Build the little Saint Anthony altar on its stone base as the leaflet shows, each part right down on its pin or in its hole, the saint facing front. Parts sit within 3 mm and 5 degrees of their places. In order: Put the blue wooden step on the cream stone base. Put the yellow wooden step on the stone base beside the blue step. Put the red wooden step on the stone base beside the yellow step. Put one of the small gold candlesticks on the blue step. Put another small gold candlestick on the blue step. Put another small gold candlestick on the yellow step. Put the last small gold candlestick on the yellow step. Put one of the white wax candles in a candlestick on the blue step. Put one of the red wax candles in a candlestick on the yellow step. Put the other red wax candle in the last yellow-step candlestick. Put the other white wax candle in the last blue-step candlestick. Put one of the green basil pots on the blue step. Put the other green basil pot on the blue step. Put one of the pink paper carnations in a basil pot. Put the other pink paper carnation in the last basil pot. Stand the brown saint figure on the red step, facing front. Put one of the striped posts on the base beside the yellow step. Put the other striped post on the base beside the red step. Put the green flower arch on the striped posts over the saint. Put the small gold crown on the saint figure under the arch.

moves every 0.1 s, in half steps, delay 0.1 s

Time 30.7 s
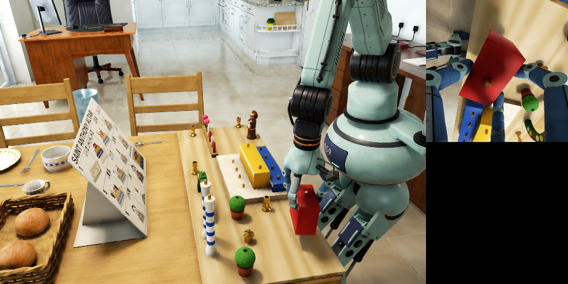C527 R547626426499600500400499505055t500455647i526517646m475517646e577494467

R408458530501494499500i499494499
R400476533500494500500
R398490537500494500500
R401494545501494501500t500511498i500494499m501492499
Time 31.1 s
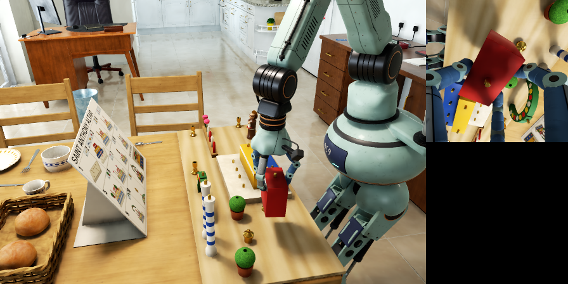C527 R529619432500600500400500501055t500455647i526516646m475516646e573493474

R412496559501496501500
R427496576499494501500i501493500
R448496592499494501500
R469494602501494501500
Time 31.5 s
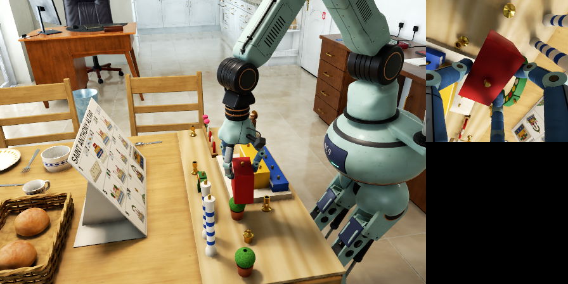C527 R509618448500600499400500496055t500455647i527516646m475516646e565496480

R492494605501494501500
R509496607500494500500
R518500606500496500500
R521506606501496501500
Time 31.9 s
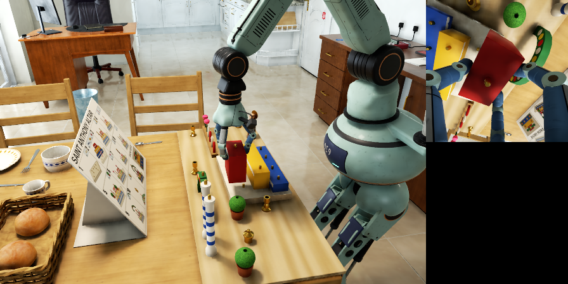C527 R508617471500600499400499492055t500455647i527516646m475516646e565493491

R521520598503494500500
R517536579501494499500
R511546554
R506546528501498499500
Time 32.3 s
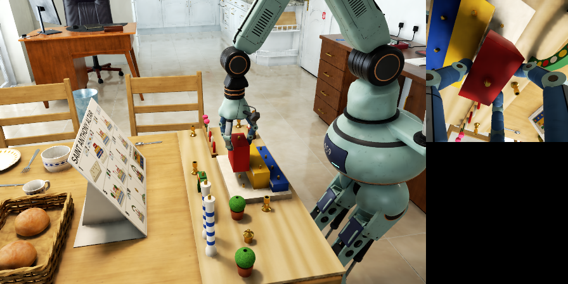C527 R512623491499600499401499488055t500455647i527516646m475516646e566491499

R501532510501498501500
hold
R501502501
hold
